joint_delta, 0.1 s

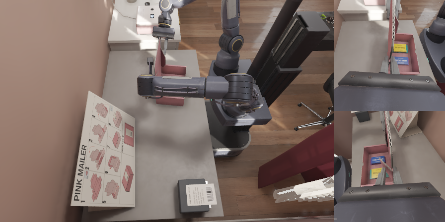R joints -19 17 -17 97 36 61 -94, 474 -77 182, 14 72 -68, 98 -19 0, 20. L joints 12 32 21 74 16 81 -96, 507 108 182, -13 -71 -69, -98 18 0, 5. Torso joints 366. Base. Camera 484 699 878, -3 -51 -86, -100 4 1

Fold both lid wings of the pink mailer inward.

R500501501501500499499481 L500500500501501498501495 B500500500
